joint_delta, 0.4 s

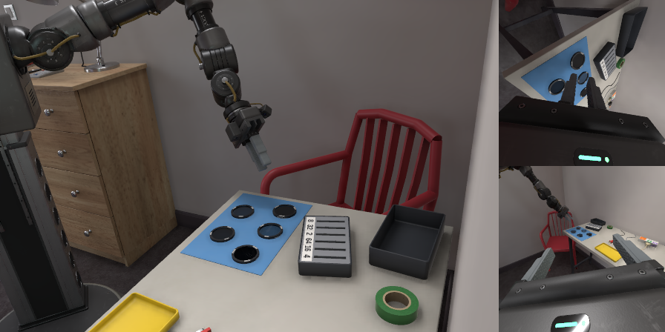R joints 53 35 -38 107 -52 20 -129, 520 -46 1068, 2 99 -12, 97 1 25, 110. L joints -7 112 -49 109 10 -11 20, 425 659 879, 68 11 -72, 71 11 69, 20. Torso joints 681. Camera 1215 363 1260, -86 29 -42, 36 93 -10

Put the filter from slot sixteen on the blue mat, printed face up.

R500500500500500499500500 L520530465520520510505546
